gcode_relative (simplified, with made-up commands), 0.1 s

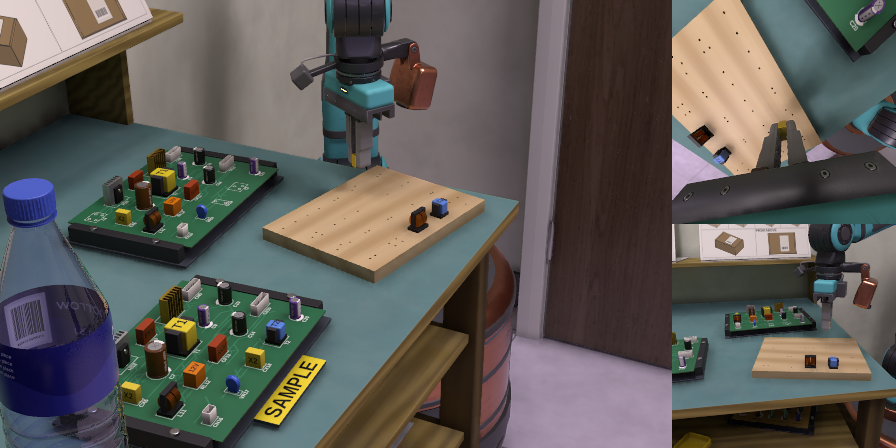R 434 274 916, 0 0 -100, -38 -93 0, 10. Camera 1655 1109 1582, -72 -52 -46, -58 82 -2

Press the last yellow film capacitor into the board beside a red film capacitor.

G91 G1 X12.6 Y-11.2 Z0.5 A0.0 B0.0 C-3.8 S0.0
